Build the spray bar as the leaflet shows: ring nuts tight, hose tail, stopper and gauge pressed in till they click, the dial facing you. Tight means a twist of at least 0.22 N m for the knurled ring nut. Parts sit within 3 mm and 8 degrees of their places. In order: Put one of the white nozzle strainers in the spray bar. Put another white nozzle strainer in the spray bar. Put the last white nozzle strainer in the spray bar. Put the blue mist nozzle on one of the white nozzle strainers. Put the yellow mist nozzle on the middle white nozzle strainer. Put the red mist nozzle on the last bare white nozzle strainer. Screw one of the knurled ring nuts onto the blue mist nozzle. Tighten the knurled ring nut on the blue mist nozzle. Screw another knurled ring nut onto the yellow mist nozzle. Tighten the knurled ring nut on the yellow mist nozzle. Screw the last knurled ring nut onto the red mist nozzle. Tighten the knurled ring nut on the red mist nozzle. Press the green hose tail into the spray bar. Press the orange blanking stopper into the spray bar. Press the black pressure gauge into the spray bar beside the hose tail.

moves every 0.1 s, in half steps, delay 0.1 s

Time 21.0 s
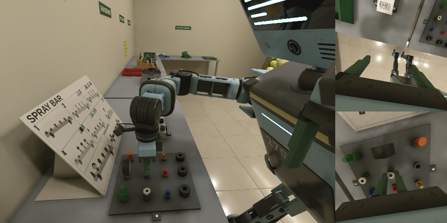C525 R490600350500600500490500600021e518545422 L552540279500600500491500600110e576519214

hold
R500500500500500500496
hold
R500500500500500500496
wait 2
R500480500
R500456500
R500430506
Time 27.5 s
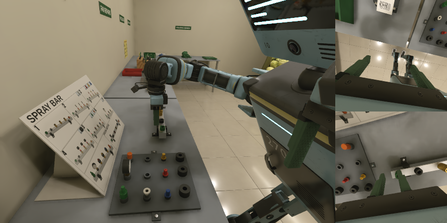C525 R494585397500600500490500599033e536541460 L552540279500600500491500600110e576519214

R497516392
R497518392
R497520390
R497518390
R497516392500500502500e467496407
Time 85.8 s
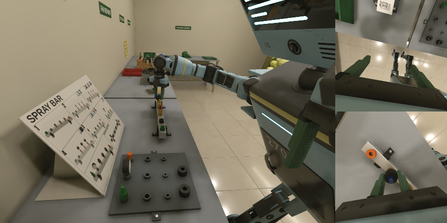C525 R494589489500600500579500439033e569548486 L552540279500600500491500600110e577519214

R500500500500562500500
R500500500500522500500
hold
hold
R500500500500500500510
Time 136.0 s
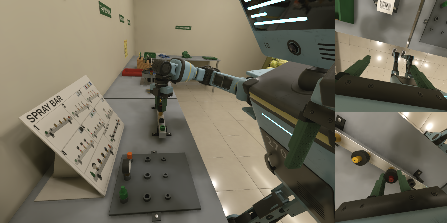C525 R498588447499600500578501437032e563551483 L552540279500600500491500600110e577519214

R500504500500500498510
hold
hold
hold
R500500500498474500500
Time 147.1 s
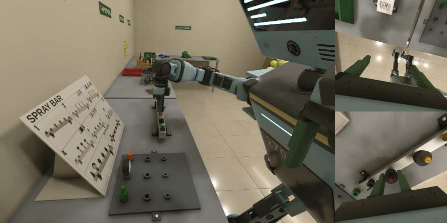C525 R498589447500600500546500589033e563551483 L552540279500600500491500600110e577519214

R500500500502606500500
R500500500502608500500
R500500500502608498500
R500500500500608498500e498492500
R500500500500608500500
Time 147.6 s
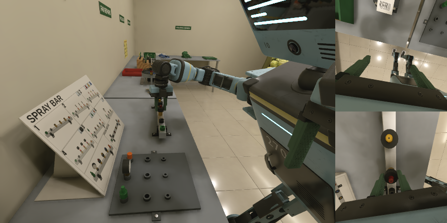C525 R498589447500600500600500508033e563551483 L552540279500600500491500600110e577519214

R500500500500600500500
R500500500500562498500
R500500500500522498500
hold
hold
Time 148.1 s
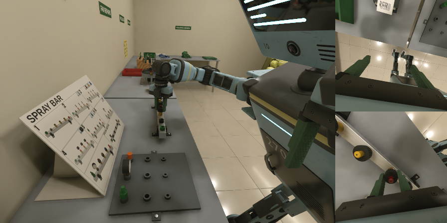C525 R498589447500600500587500451033e563551483 L552540279500600500491500600110e577519214

R500500500500500500510
R500500500500500500509
hold
hold
R500500500500476498500
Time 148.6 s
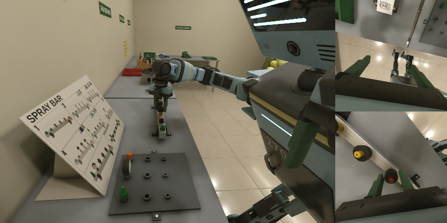C525 R498589447500600500587500451042e563551483 L552540279500600500491500600110e577519214

R500500500500430498500
R500500500500400500500
R500500500500392500500
R500500500498392500500
R500500500498390500500e504494502
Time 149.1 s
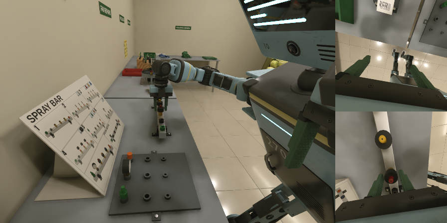C525 R498589447500600500594500534042e563552483 L552540279500600500491500600110e577519214

R500500500500390500500
R500500500500390500500
R500500500500390500500
R500500500500390500500
R500500500500390500500
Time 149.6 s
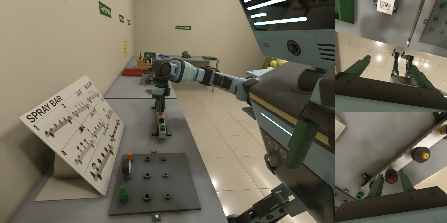C525 R498589447500600500517500598042e563552483 L552540279500600500491500600110e577519214

R500500500498392500500e500496500
R500500500498392500500
R500500500500390500500
R500502500500390500500
R498500500500390500500
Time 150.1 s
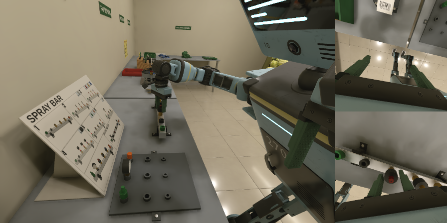C525 R498589447500600500424500565042e563552483 L552540279500600500491500600110e577519214

R500500500500390500500e500496500
R500500500500390500500
R500500500500390500500
R500500500500390500500
R500500500500390500500
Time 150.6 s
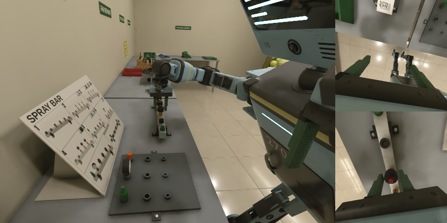C525 R498589447500600500406500467042e563552483 L552540279500600500491500600110e577519214

R500500500500392500500e500498500
R500500500500416500500
R500500500500460500500
R500502500500490500500
R500500500
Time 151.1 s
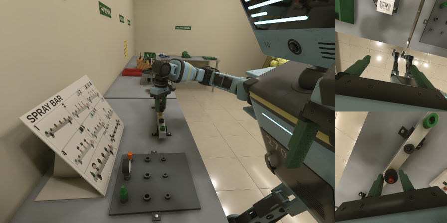C525 R497589447500600500440500420042e563552483 L552540279500600500491500600110e577519214

R500500500500500500482
hold
hold
hold
R500500500500526500500
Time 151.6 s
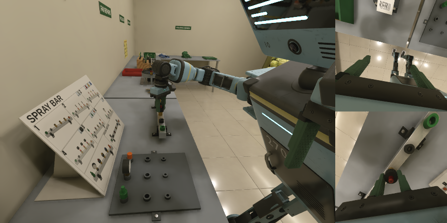C525 R498589447500600500440500420033e563552483 L552540279500600500491500600110e577519214

R500500500500568500500
R500500500500598500500
R500500500500606500500e502494502
R500500500500606500500
R500500500500608500500
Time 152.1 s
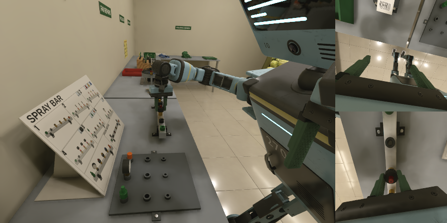C525 R498590447500600500400500491033e563551483 L552540279500600500491500600110e577519214

R500500500500608500500
R500500500502608500500
R500500500502608500500
R500500500500608500500e500494500
R500500500500608500500
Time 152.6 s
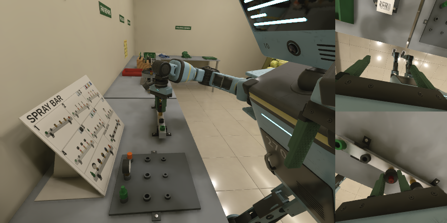C525 R498590447500600500441500581033e563552483 L552540279500600500491500600110e577519214

R498500500502608500500
R498500500502608500500
R498500500502608500500
R498500500502608502500
R498500500502608502500e500496500
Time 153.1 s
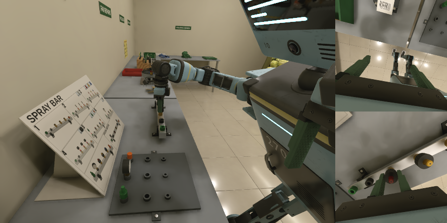C525 R498590447500600499538500592033e563552483 L552540279500600500491500600110e577519214

R500500500502606500500
R500500500502608500500
R500500500502608500500
R500500500502608500500e496496498
R500500500502608498500
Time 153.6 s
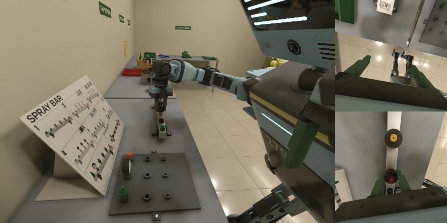C525 R498590447499600500599501516033e563552483 L552540279500600500491500600110e577519214

R500500500500608498500
R500500500500584500500
R500500500500544500500
R500500502
hold
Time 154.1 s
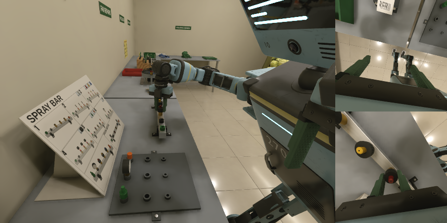C525 R497590446499600500592500461033e563552483 L552540279500600500491500600110e577519214

hold
R500500502500504498514
hold
hold
hold
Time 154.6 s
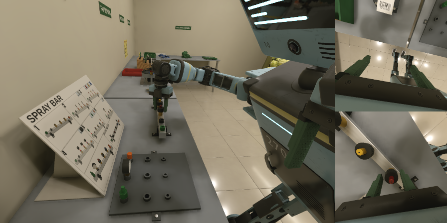C525 R498590447500600500591500459047e563552483 L552540279500600500491500600110e577519214

R500488498
R500466498
R498440492500496500500
R495416480500490500500e472474485
R493410462500480500488e463468479
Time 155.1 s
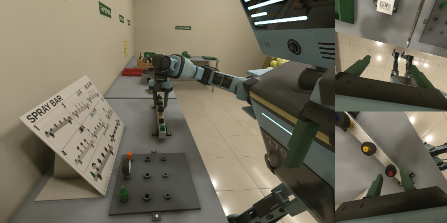C525 R497578444500600500593500462047e559549481 L552540279500600500491500600110e577519214

R490418440502468500500e451460468
R484440419502458500500e449452460 Le500500500
R481466403500452500500e451448456
R483496397500448500500e453458455
R481512395500446500500e451474450
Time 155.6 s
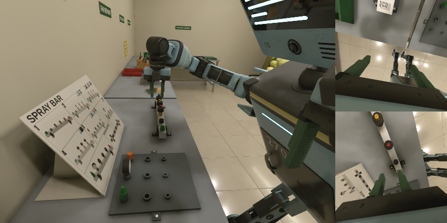C525 R493564422500600500600500502035e546536470 L552540279500600500491500600110e577519214

R481522395498446500500e448488444
R481524395498446500500
R481526395500448500500
R481528395500448500500
R481528395498446500500
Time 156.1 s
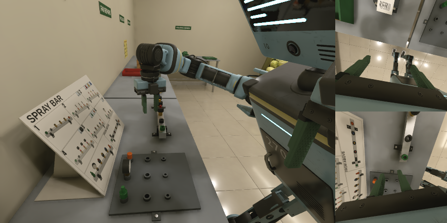C525 R488571393500600501586499551035e531536453 L552540279500600500491500600110e577519214

R481526397498446500500e458504425
R481526397500448500500e461502417
R481526395500448500500e465506413
R481528395500446500500e471508409
R481526397498446502500
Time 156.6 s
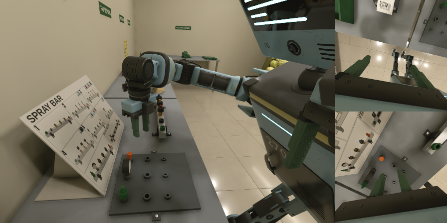C525 R482579361501600500546499589035e520537429 L552540279500600500491500600110e577519214

R481526395498446502500
R481528395500448500500
R481526397500448500500
R481526399500448502500
R484528419500458502500
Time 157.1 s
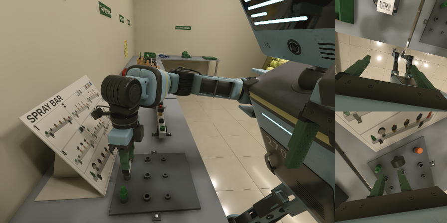C525 R477586336501600500502500600035e518541399 L552540279500600500491500600110e577519214

R489532454500474502500
R495528480
R498514496498498500500e500500498
hold
hold
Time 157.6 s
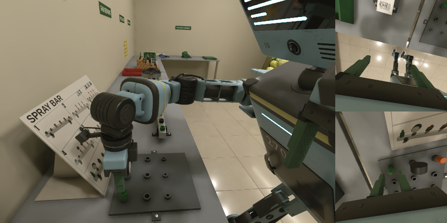C525 R476591329500600500490500600035e519543392 L552540279500600500491500600110e577519214

hold
R502512498
R504526496
R504536498
R500536500
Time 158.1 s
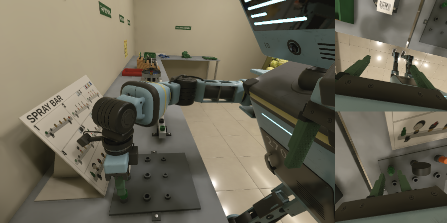C525 R476596328500600500490500600035e519546393 L552540279500600500491500600110e577519214

R500534500
R500528500
R500516500
hold
hold
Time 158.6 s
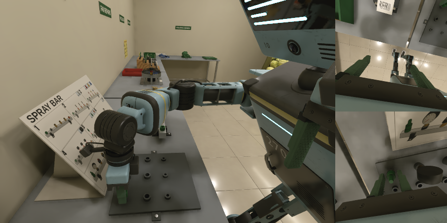C525 R476602329500600500490500600035e518549393 L552540279500600500491500600110e577519214

R500500500500500500465
hold
hold
hold
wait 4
R500478500
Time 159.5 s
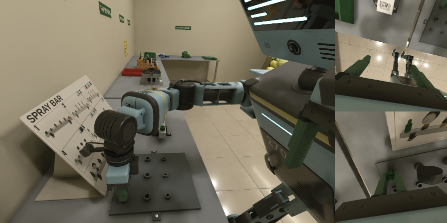C525 R476602329500600500490500600020e518549393 L552540279500600500491500600110e577519214

R500450502
R502422506
R506408514e502448510
R513418540e497452540
R520440567e496470578
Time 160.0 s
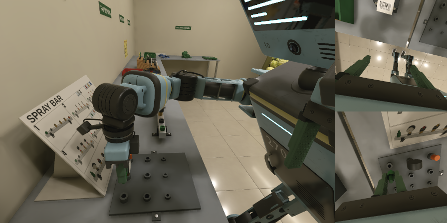C525 R478582333500600500490500600020e518539397 L552540278500600500491500600110e577519214

R525472589e495488600
R529494601
R533506607
R533506605
R533506605
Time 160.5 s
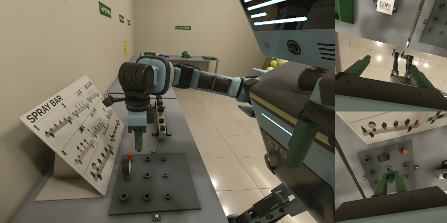C525 R486579359499600499490501600020e520539427 L552540279500600500491500600110e577519214

R533506607e531504601
R533506605
R533504605
R533506605
R531506605
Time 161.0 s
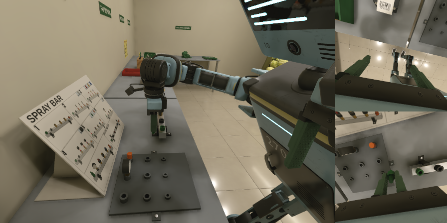C525 R495580389499600500490500600020e531542454 L552540279500600500491500600110e577519214

R531504603500500498500
R529506593e560504568
R520516563
R509526532
R502520512
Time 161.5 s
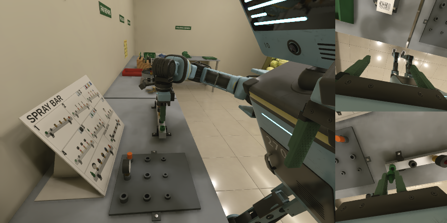C525 R501584409500600500490500600020e545544470 L552540279500600500491500600110e577519214

hold
hold
hold
R500510498
R500520498
R500524500
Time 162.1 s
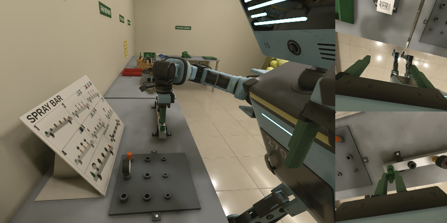C525 R501586409500600500490500600020e545546471 L552540279500600500491500600110e577519214

R500520500
R500518498
R500522500
hold
hold
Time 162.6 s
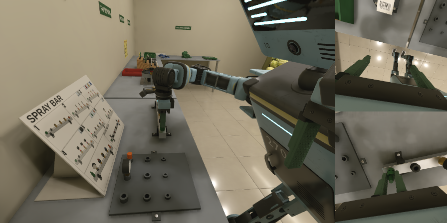C525 R501591409500600500490500600020e545547471 L552540279500600500491500600110e577519214

R500512500
R500520500
R500528500
R500534500
R500534500
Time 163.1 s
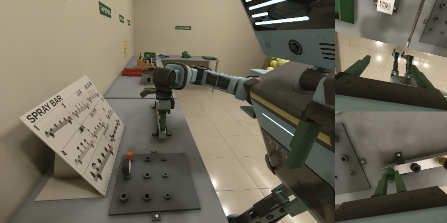C525 R501591409499600500490500600020e545548471 L552540279500600500491500600110e577519214

hold
hold
R500524500
R500514500
R500504500
R500496500
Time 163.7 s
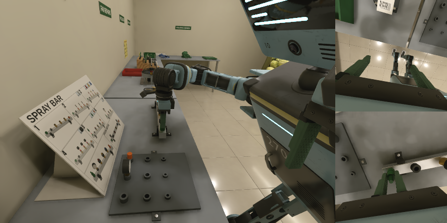C525 R501591409499600500490500600020e545548471 L552540279500600500490500600110e577519214

R500494500
hold
hold
R500494500500498498515
hold
hold
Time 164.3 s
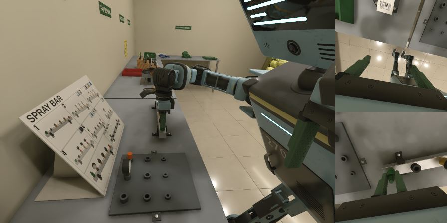C525 R501590409500600500490500599034e545548471 L552540279500600500491500600110e577519214

hold
R500492500
R500472500
R498446498e494476494
R494422492e488460488
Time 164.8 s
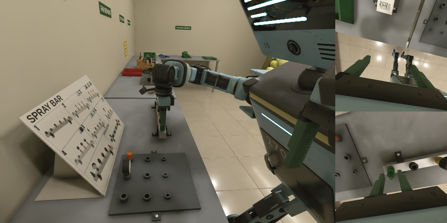C525 R501584409500600500489500599035e545545470 L552540279500600500491500600110e577519214

R485422480502502500496e475464471
R471440457e459474455
R458478441e450484440
R450516430e450498440
R450544428e454512439
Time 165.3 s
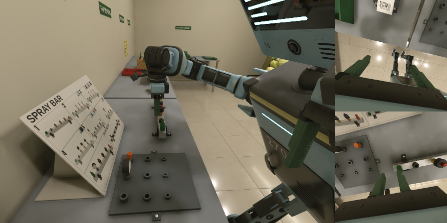C525 R492573396500600500490500600031e534539457 L552540279500600500491500600110e577519214

R450550426e456514435
R450548424
R448546424
R448548428
R452548433
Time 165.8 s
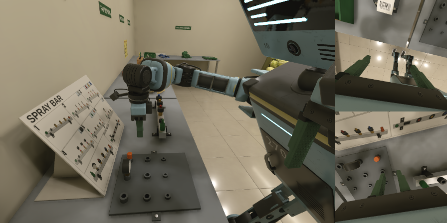C525 R478586376501600501490500600031e522543437 L552540279500600500491500600110e577519214

R464544445
R479540471
R492530490
R498514498
hold
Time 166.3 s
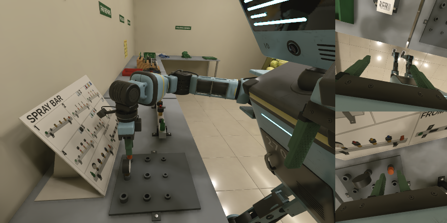C525 R473595368501600500490500600031e519548428 L552540279500600500491500600110e577519214

R500500500
hold
R500508502
R498520502
R498528500
R498530500e500508500
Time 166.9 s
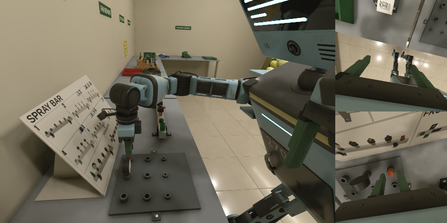C525 R472599369501600500490500600031e519550429 L552540279500600500491500600110e577519214

R500522500
hold
hold
R500500500500500502469
hold
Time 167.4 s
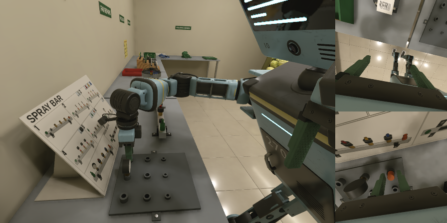C525 R472602369500600500490500600030e520550429 L552540279500600500491500600110e577519214

hold
hold
hold
hold
R498476500
R498450502
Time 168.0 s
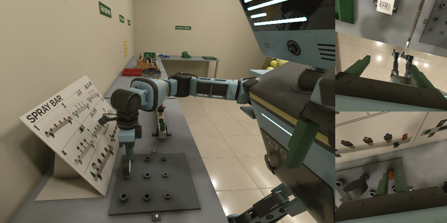C525 R472600369500600500490500600016e520549429 L552540279500600500491500600110e577519214

R500422506
R504408516
R507414540e509456524
R510436568e518468551
R511464592e528486573
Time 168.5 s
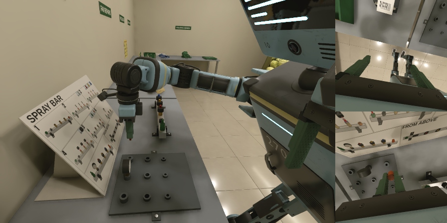C525 R474579377499600500490500600016e522539435 L552540279500600500491500600110e577519214

R515488605500500498500e534502581
R515494608e540502581
R515498608e544502577
R515498608
R515500608
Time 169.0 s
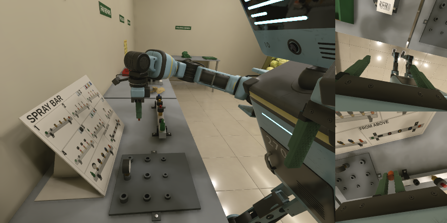C525 R478576407500600500490500600016e533540457 L552540279500600500491500600110e577519214

R515498610
R515496608
R515496608
R515496608
R515496608e549500542
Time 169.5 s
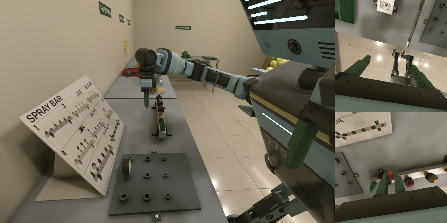C525 R482576437500600500490500600016e547543472 L552540279500600500491500600110e577519214

R515498608e547500537
R515498608500500500500e541502531
R515498610e541502523
R513494608
R515496608
